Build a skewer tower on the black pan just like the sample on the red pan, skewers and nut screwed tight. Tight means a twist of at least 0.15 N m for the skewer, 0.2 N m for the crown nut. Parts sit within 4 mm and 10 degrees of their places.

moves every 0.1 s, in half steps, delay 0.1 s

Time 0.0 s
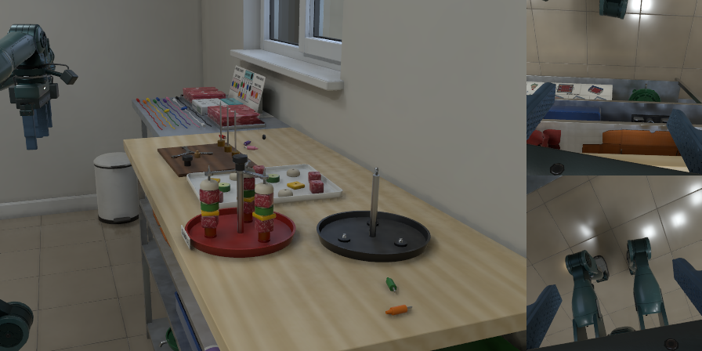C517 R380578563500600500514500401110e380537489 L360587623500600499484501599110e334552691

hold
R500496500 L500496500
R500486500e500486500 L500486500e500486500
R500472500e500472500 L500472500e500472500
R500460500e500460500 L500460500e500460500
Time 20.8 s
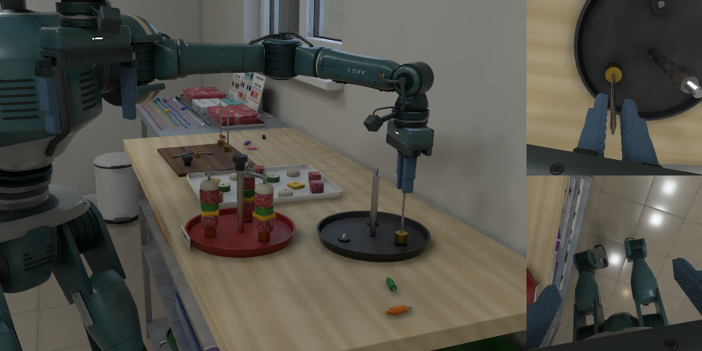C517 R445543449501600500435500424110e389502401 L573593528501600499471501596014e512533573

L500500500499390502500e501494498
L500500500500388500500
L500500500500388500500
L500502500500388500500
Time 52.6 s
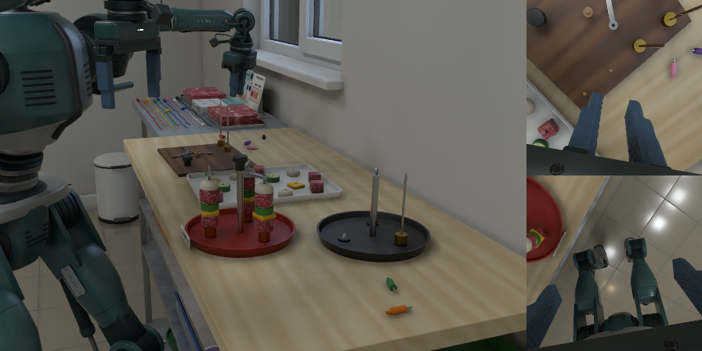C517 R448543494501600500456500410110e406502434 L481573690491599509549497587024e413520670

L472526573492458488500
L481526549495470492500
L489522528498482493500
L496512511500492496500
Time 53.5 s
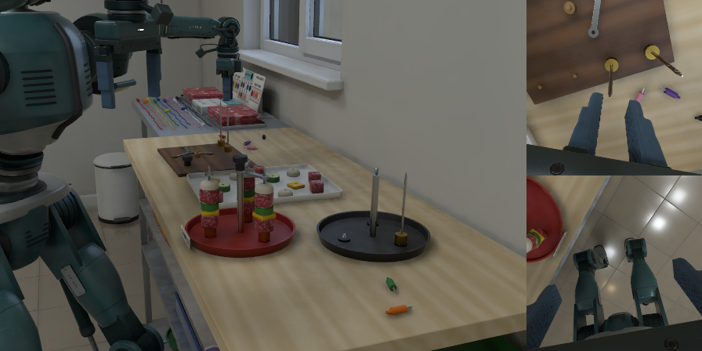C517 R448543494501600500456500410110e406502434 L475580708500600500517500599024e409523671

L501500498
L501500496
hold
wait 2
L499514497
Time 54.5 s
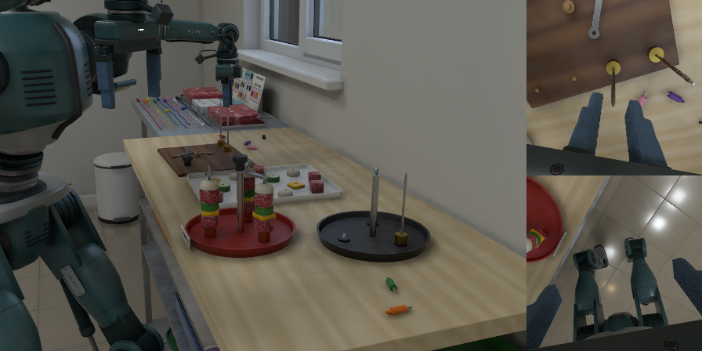C517 R448543494501600500456500410110e406502434 L474586707501600500516500599024e408524671

L500538500e503518503
L500520500
L500508500
hold
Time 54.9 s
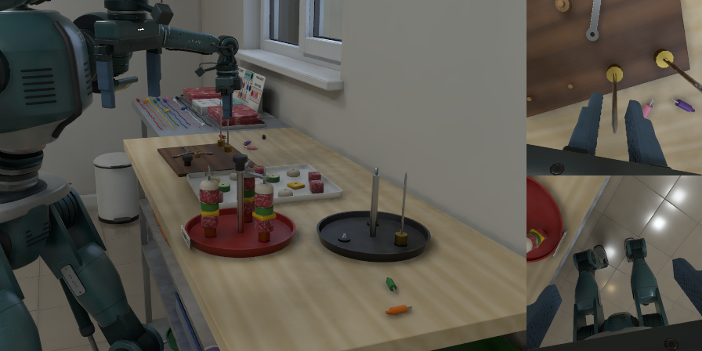C517 R448543494501600500456500410110e406502434 L475594706502600499516500599024e408527671

L500500500500500500476
L500498500
hold
hold
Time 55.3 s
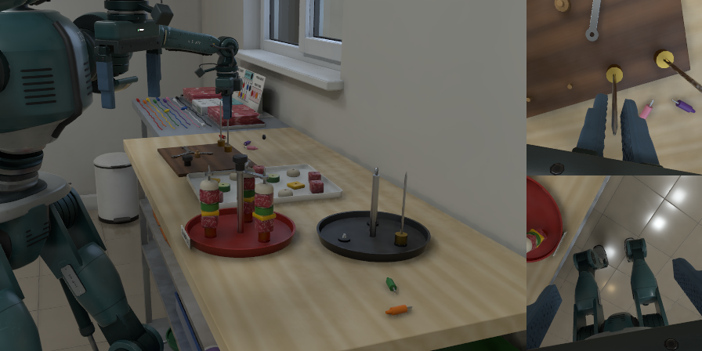C517 R448543494501600500456500410110e406502434 L474594706502600500516500599010e408527671

hold
hold
hold
hold
L500484500
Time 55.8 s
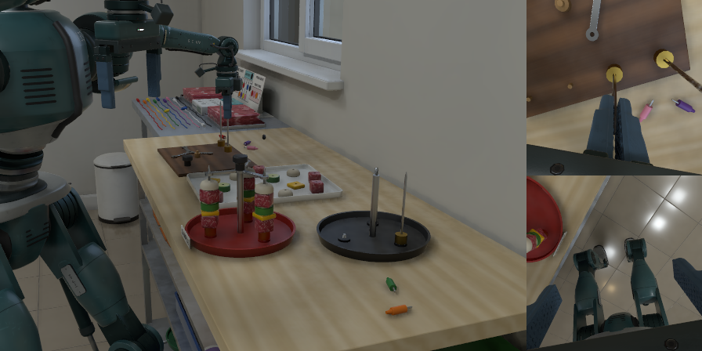C517 R448543494501600500456500410110e406502434 L474594706502600500516500599004e408527671

L501466498
L505450491502502501500
L517444479500504500500
L542462448500510500500
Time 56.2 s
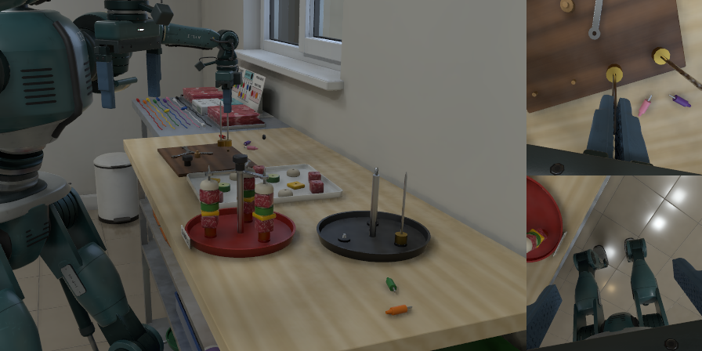C517 R448543494501600500456500410110e406502434 L475588706502600500517500599004e408525671

L564486418500516500500e532500501
L577500401499520502500e542510501
L578500397500520500500e553512501
L581500396500522500500e563510499
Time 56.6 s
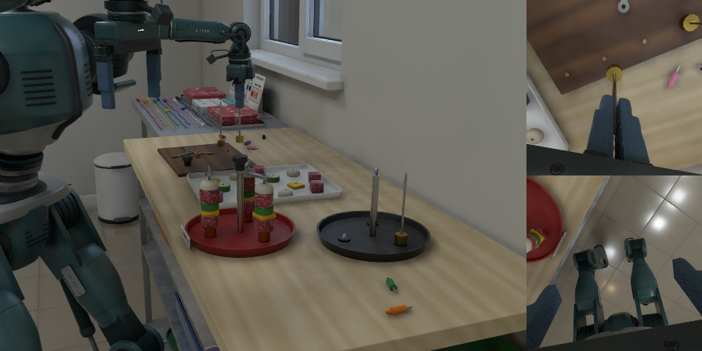C517 R449543494501600500456500410110e406502434 L487583690501600500527500596004e414524671

L579500395500522500500e571512495
L581500396498520499500e576516491
L581500396498520499500e583520485
L580500394500520500500e588522478
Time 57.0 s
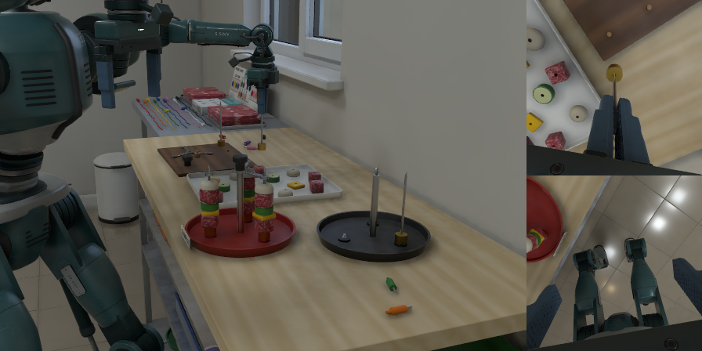C517 R448543494501600500456500410110e406502434 L504583668501600500542500591004e428527670

L576502392500520500500e587528474
L572502391500522500500
L568500389500522500500
L562502384500520500500
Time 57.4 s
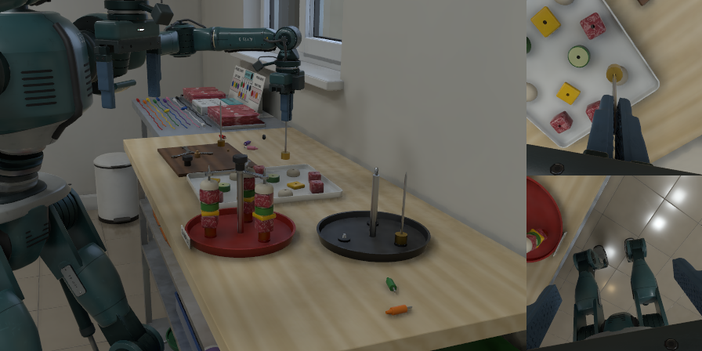C517 R448543494501600500456500410110e406502434 L520583645500600500555500583004e447532664

L558502383498520499500
L551504378498522499500
L546504376501522498500
L539504376501520498500
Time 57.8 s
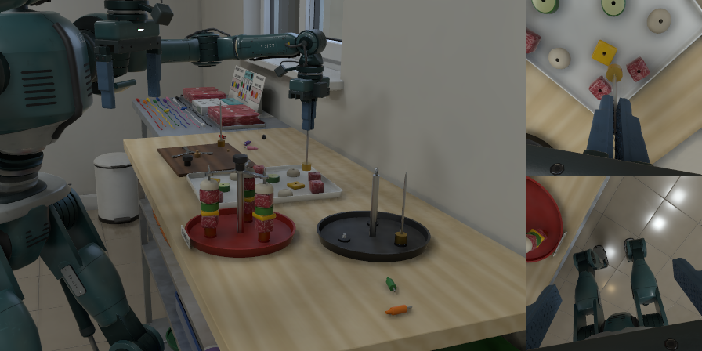C517 R448543494501600500456500410110e406502434 L533584619500600499568501574004e465538652

L536506374500520500500
L530506372500520500500
L526506371500522500500
L524506372500522500500e547500407
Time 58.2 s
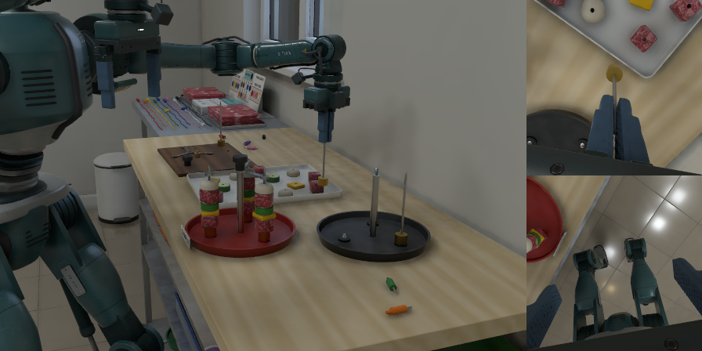C517 R448543494501600500456500410110e406502434 L540585592500600500578500562004e480541635

L524506372498520499500e543496399
L524506372499520497500
L522508371501520498500
L522506378500520500500
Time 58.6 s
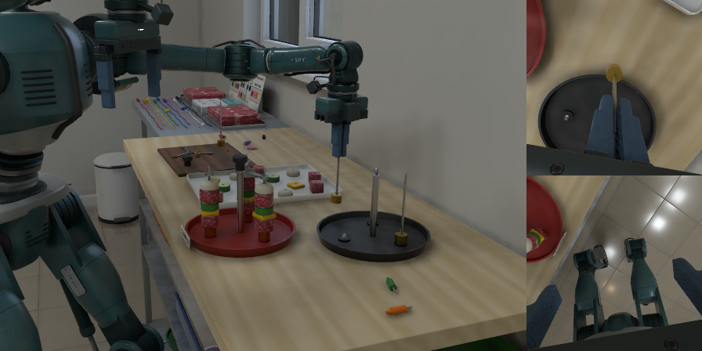C517 R448543494501600500456500410110e406502434 L546586564500600500587500549004e489541613

L522504388500518500500
L516504418501512498500
L509502450499508497500
L506500479
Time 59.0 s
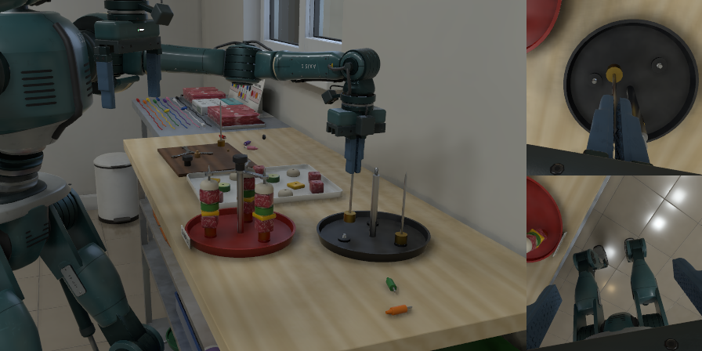C517 R448543494501600500456500410110e406502434 L549588541499600501593500538004e491539587

L502500494
hold
hold
L493500495500496500500
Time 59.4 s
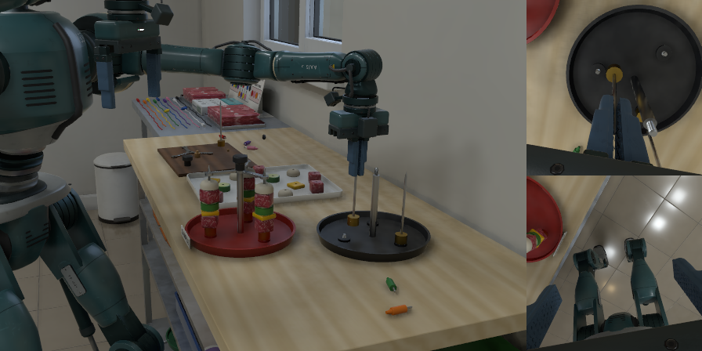C517 R448543494501600500456500410110e406502434 L550588538500600500593500536004e491539584

L486502486500492500500
L478502479500488500500
L477504476500486500500
L483508483500490500500
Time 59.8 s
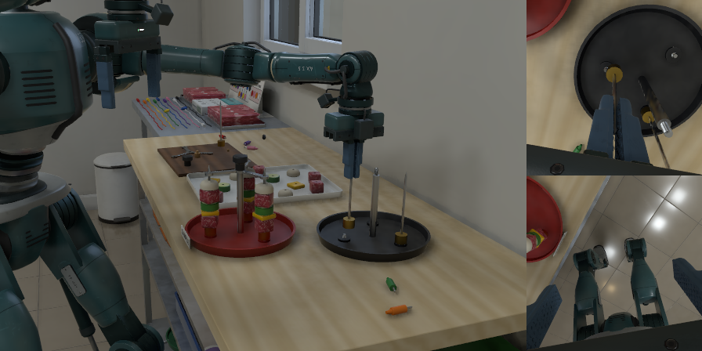C517 R448543494501600500456500410110e406502434 L547588535500600500590500543004e491539585

L490512492
L497508497499498502500
hold
hold
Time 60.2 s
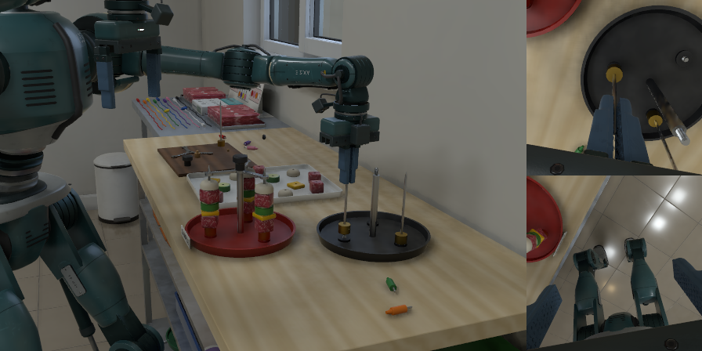C517 R448543494501600500456500410110e406502434 L545590533500600500589501546004e490541584

hold
L500502500499500497500
L500506500
L499512502
L499512502
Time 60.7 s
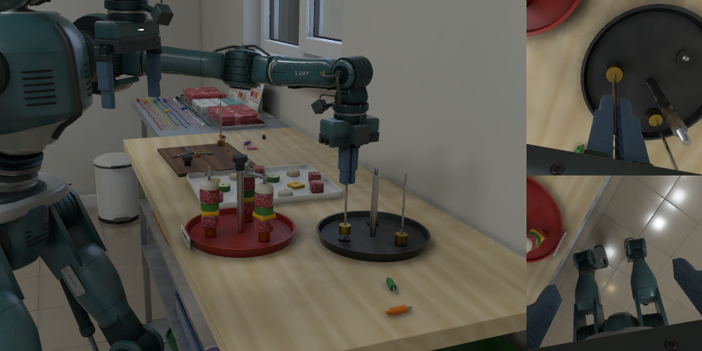C517 R448543494501600500456500410110e406502434 L545591533501600499589500546004e491541585

L500508500
hold
hold
L501502498500546500500
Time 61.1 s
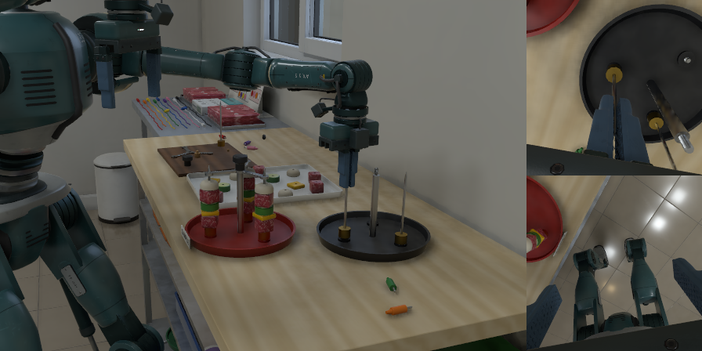C517 R448543494501600500456500410110e406502434 L545592533501600499589500546004e490542586

L501502498500592500500
L499502497501610498500
L501502498501612498500
L501502498501612498500
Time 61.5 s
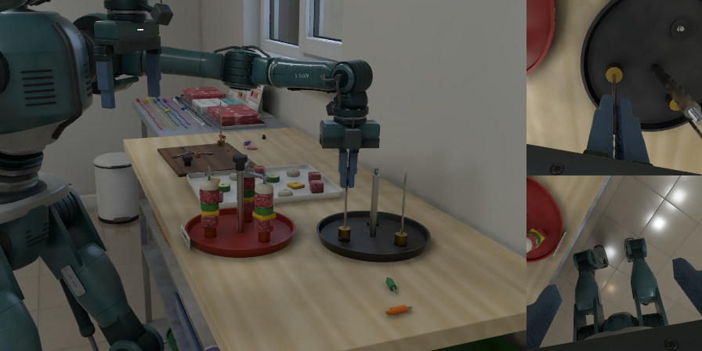C517 R448543494501600500456500410110e406502434 L545592533501600499600499495004e491542586

L501502498501612498500
L501502498501612498500
L501502498501612498500
L501502498501612498500
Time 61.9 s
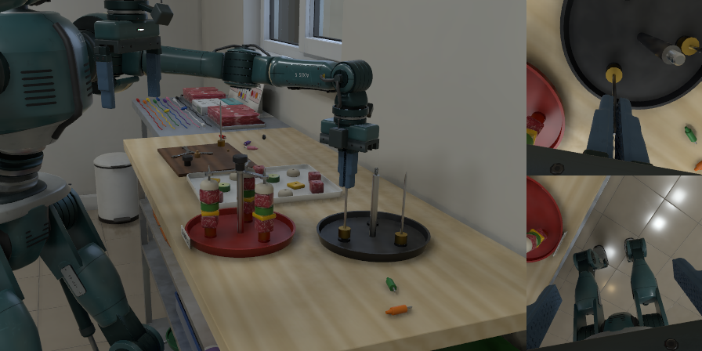C517 R448543494501600500456500410110e406502434 L545592533500600499564499423004e491541586

L501502498501612498500
L501502498501612498500
L501502498500612500500
L501502498500612500500
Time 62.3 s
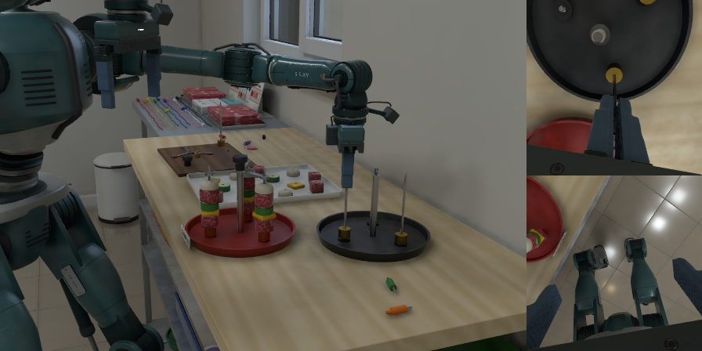C517 R448543494501600500456500410110e406502434 L545592533501600499487499401004e491540586

L499502497501612498500
L501502498500610500500
L501502498500610500500
L499502497501612498500
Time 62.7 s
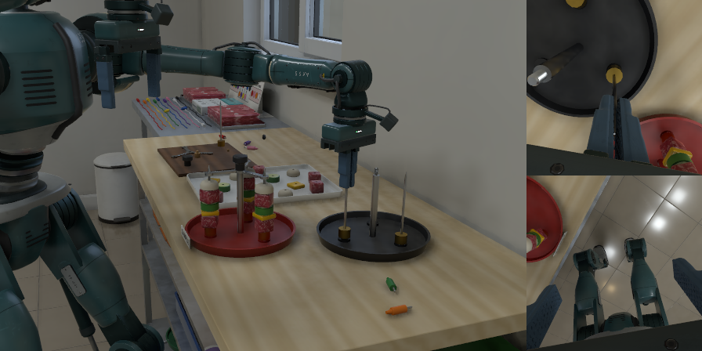C517 R448543494501600500456500410110e406502434 L545592533500600499418500442004e491540586

L501502498501612498500
L501502498500612500500
L499502497501612498500
L499502497501612498500
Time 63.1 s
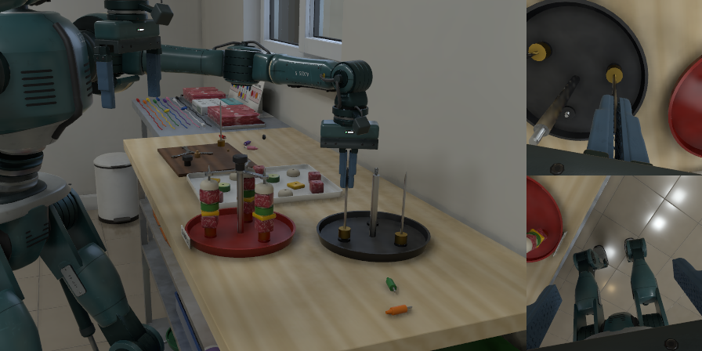C517 R448543494501600500456500410110e406502434 L545593533500600499402501521004e491539586

L499502497501612498500
L501502498501612498500
L501502498501612498500
L499502497501612498500
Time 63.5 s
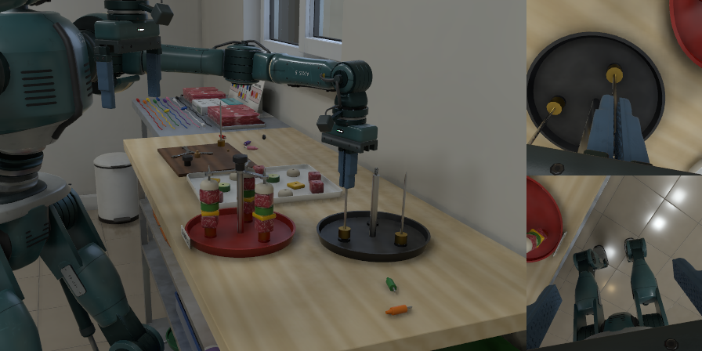C517 R448543494501600500456500410110e406502434 L545593533500600499449501586004e491539586

L499502497500612500500
L499502497500612500500
L499502497500604500510
L499502497500566500500
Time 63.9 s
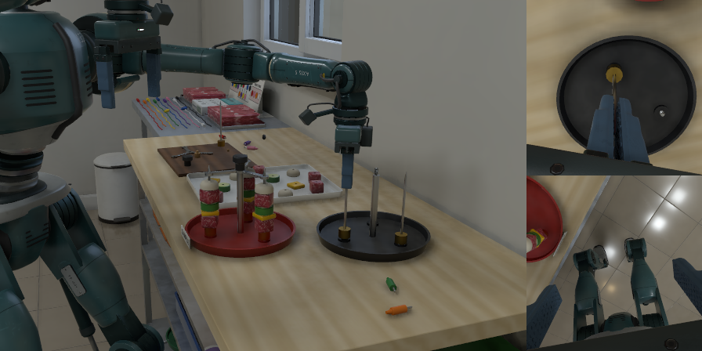C517 R448543494501600500456500410110e406502434 L545593533501600499529501596004e491538586

L500502500
hold
hold
hold
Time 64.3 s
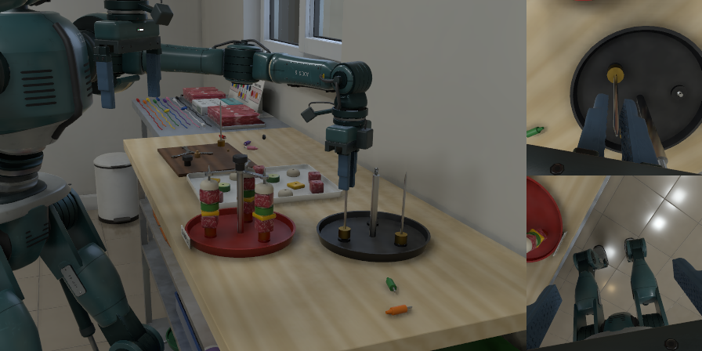C517 R448543494501600500456500410110e406502434 L545593533501600499555500583014e491538586

L500500500500454500500
L500500500500410500500
L500500500500392500500
L500500500500390500500
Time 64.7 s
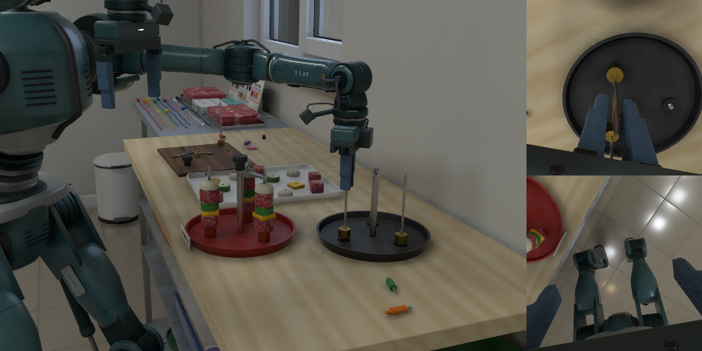C517 R448543494501600500456500410110e406502434 L545593533501600499526501597014e491538586

L500500500498390499500
L500500500498390499500
L501500503500388500500
L500500500500390500500
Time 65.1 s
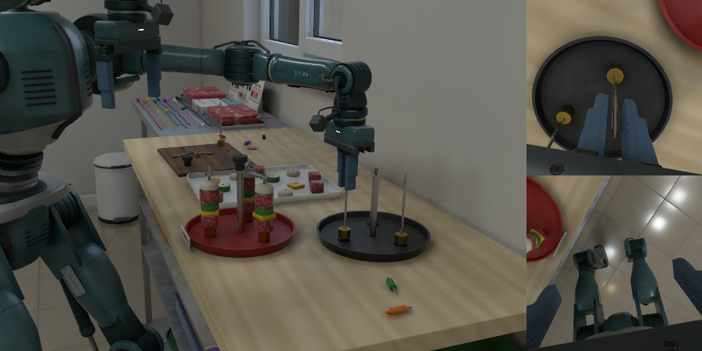C517 R448543494501600500456500410110e406502434 L545593533501600499448502585014e491539586

L500500500498390499500
L500500500498390499500
L500500500499390502500
L500500500499390502500
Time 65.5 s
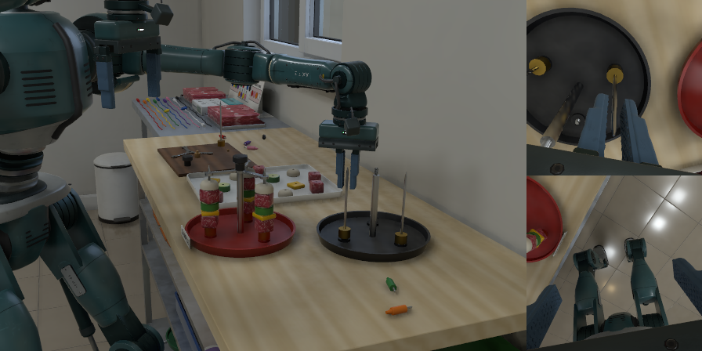C517 R448543494501600500456500410110e406502434 L545593533501600499402501520014e491539587

L500500500500390500500
L500500500500390500500
L500500500498390499500
L500500500498390499500
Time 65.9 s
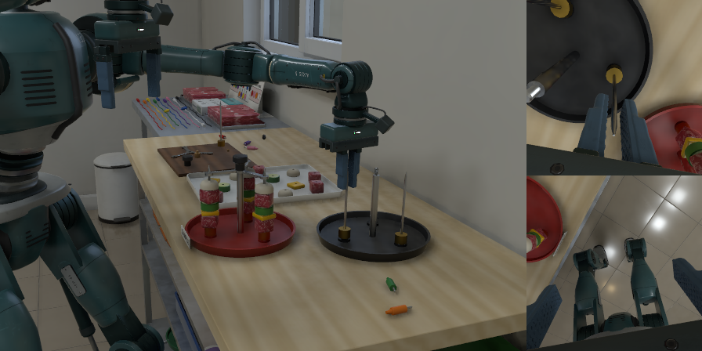C517 R448543494501600500456500410110e406502434 L545593533500600499418500442014e491539586

L500500500500390500500
L500500500500390500500
L500500500500388500500
L501500503500388500500
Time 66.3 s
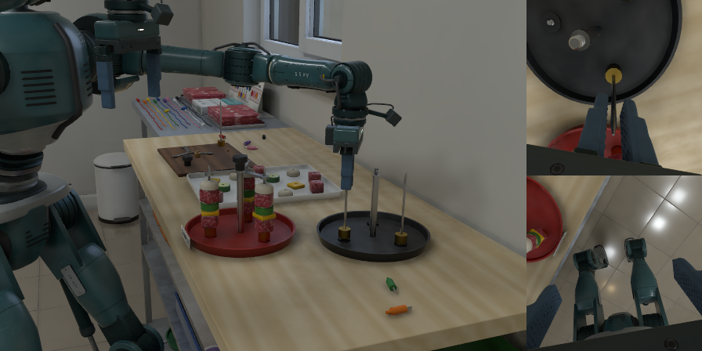C517 R448543494501600500456500410110e406502434 L545593533501600499486499401014e491540586

L500500500500390500500
L500500500500390500500
L500500500498390499500
L500500500498390499500
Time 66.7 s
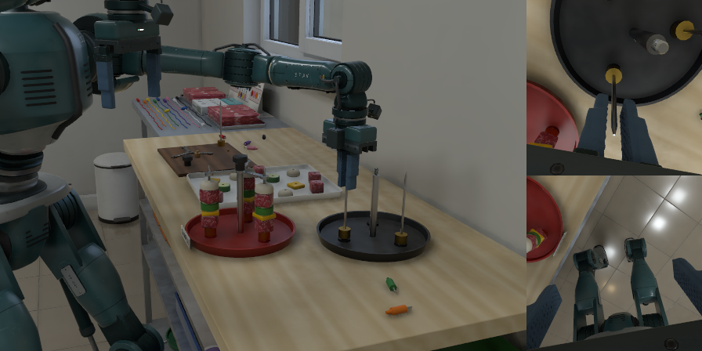C517 R448543494501600500456500410110e406502434 L545593533501600499571499429014e491541586

L500500500499390502500
L500500500499398502500
L500500500500434500500
hold
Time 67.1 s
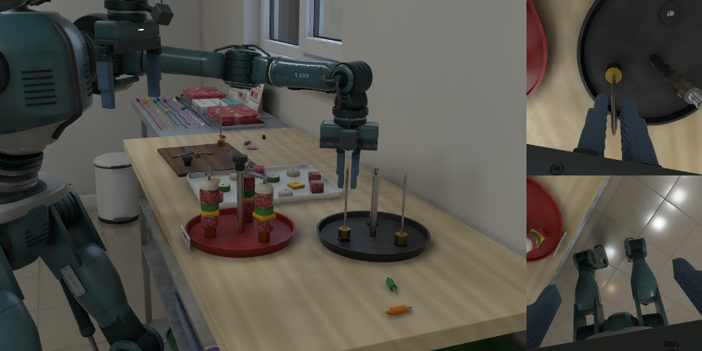C517 R448543494501600500456500410110e406502434 L545593533501600499600499491014e491541586

hold
L500500500500500500486
hold
hold
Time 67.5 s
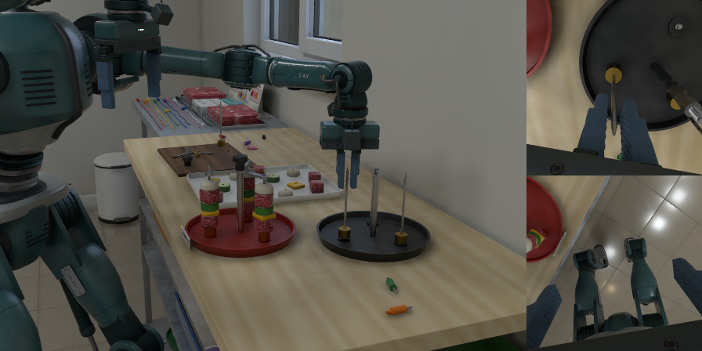C517 R448543494501600500456500410110e406502434 L545593533501600499600499502013e491541586

hold
L500500500500508500500
L500500500500546500500
L500500500500586500500
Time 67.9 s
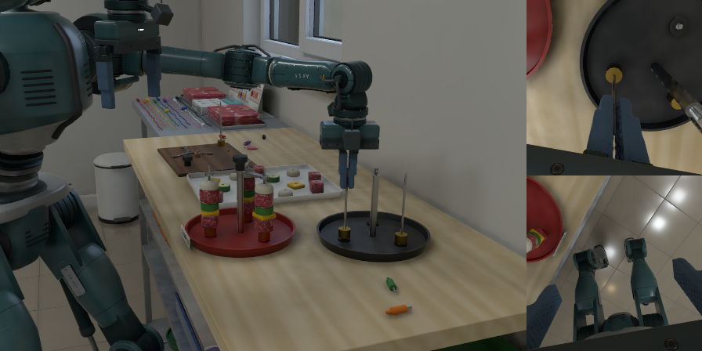C517 R448543494501600500456500410110e406502434 L545593533501600499600499500004e491541586

L500500500501606498500
L500500500501610498500
L500500500501612498500
L502502501501612498500
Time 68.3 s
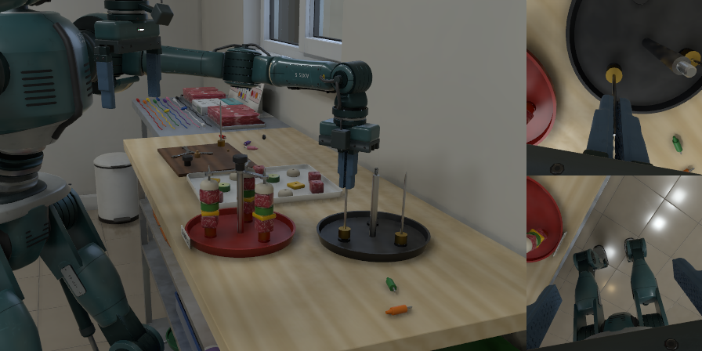C517 R449543494501600500456500410110e406502434 L545593533501600499576499434004e491541586

L502502501501610498500
L500502500501610498500
L500502500501610498500
L500502500500610500500
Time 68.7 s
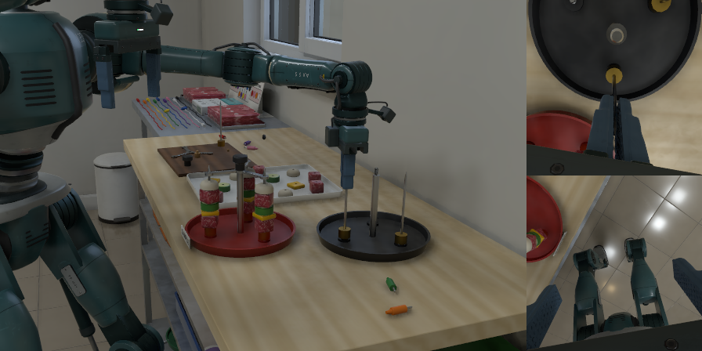C517 R448543494501600500456500410110e406502434 L545593533501600499504499400004e491540586

L500502500500610500500
L500502500501612498500
L500502500500610500500
L500502500502610501500
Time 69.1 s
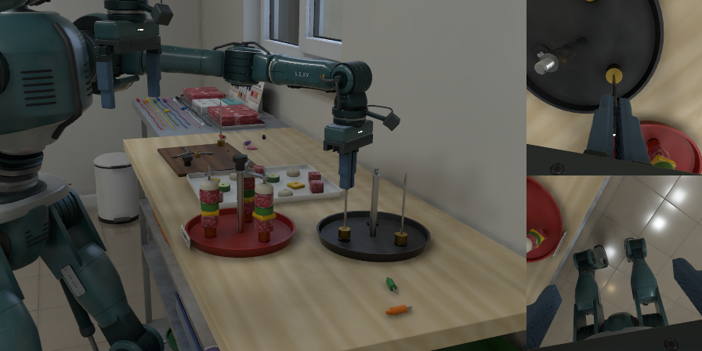C517 R448543494501600500456500410110e406502434 L545593533501600499429500429004e491540586

L500502500503610499500
L500502500501612498500
L500502500501612498500
L500502500503610499500
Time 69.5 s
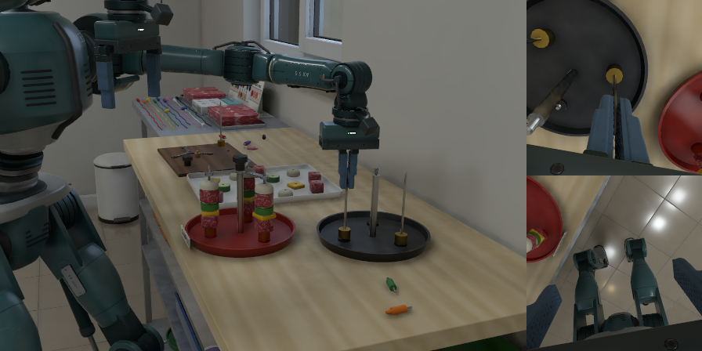C517 R448543494501600500456500410110e406502434 L545593533501600499400501503004e491539587

L502502501503610499500
L502502501501610498500
L500502500501610498500
L500502500501610498500
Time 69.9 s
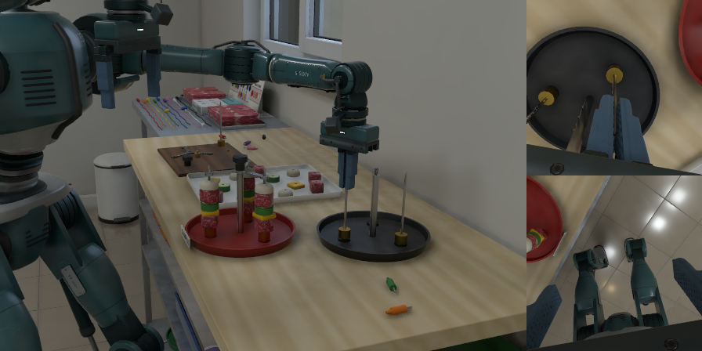C517 R448543494501600500456500410110e406502434 L545593533501600499434501575004e491539586

L500502500501612498500
L500502500501612498500
L500502500500610500500
L500502500500602500510
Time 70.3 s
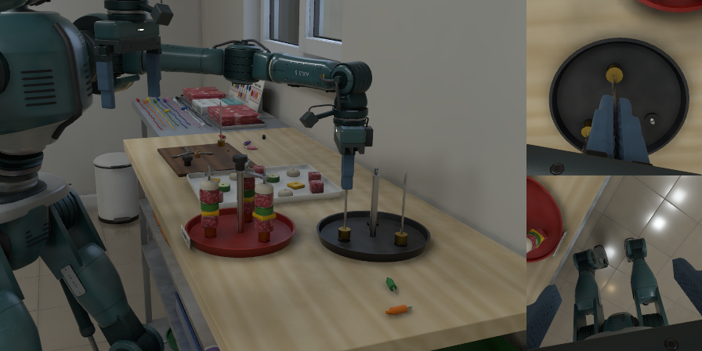C517 R448543494501600500456500410110e406502434 L545593533501600499510501599004e491538587

L500502500500566500500
hold
L502498501500504500500
L500498500
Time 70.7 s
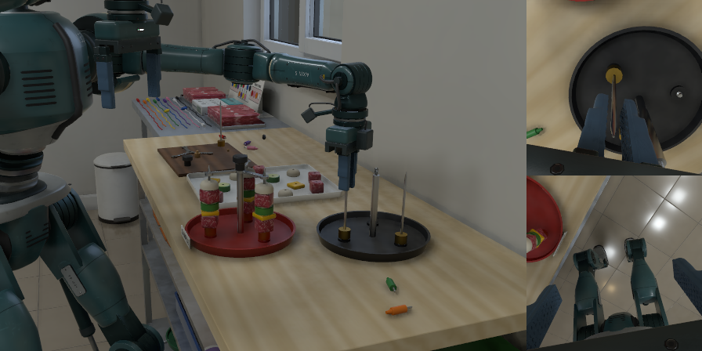C517 R448543494501600500456500410110e406502434 L545593533501600499556501583014e491538587

hold
hold
hold
L500500500500454500500
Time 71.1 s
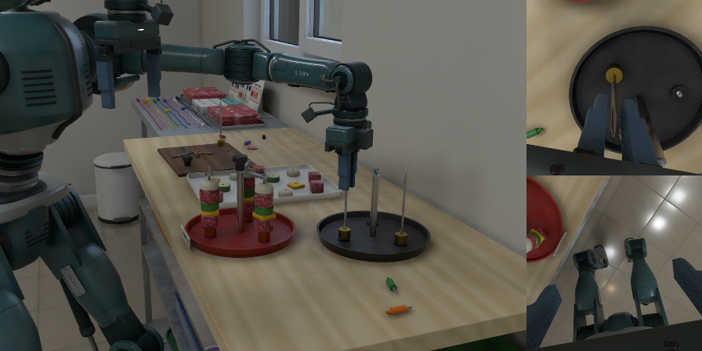C517 R448543494501600500456500410110e406502434 L545593533501600499556501583014e491538587

L500500500500408500500
L500500500500390500500
L500500500500390500500
L500500500500390500500
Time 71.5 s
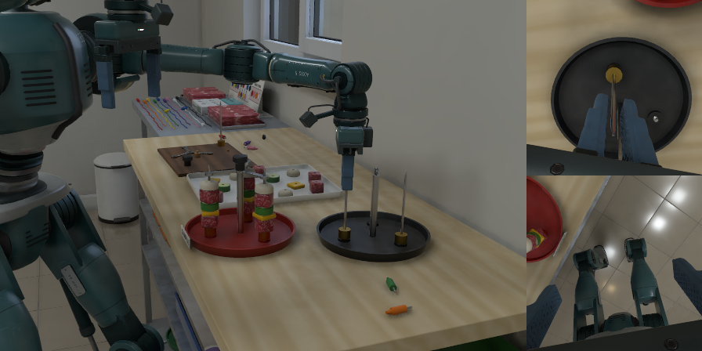C517 R448543494501600500456500410110e406502434 L545593533501600499496501600014e491538586

L500500500498390499500
L500500500498390499500
L500500500500390500500
L500500500500388500500
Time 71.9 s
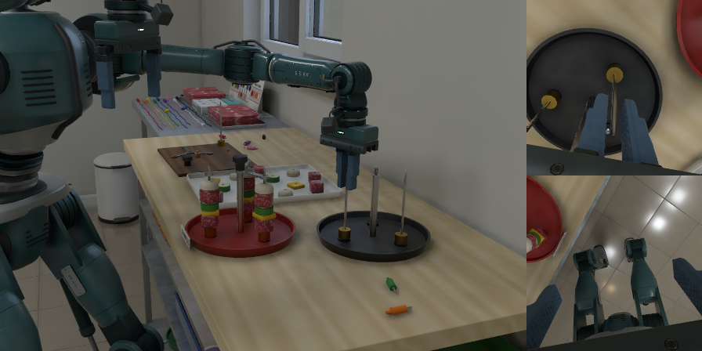C517 R448543494501600500456500410110e406502434 L545593533501600499425501566014e491539587

L500500500498388499500
L500500500498390499500
L500500500499390502500
L500500500499390502500
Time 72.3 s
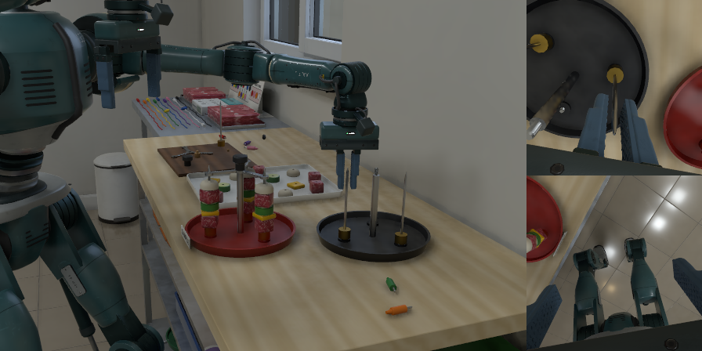C517 R448543494501600500456500410110e406502434 L545593533501600499401501490014e491539587

L500500500500390500500
L500502500500390500500
L500502500498390499500
L500500500498388499500
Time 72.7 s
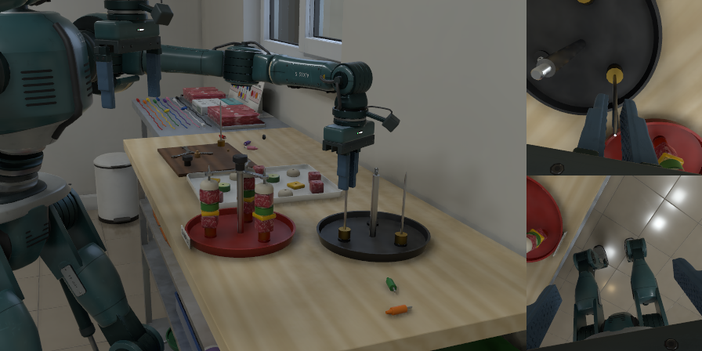C517 R448543494501600500456500410110e406502434 L545593533501600499440500420014e491539586

L500500500500388500500
L500500500500390500500
L500500500500390500500
L500500500500390500500
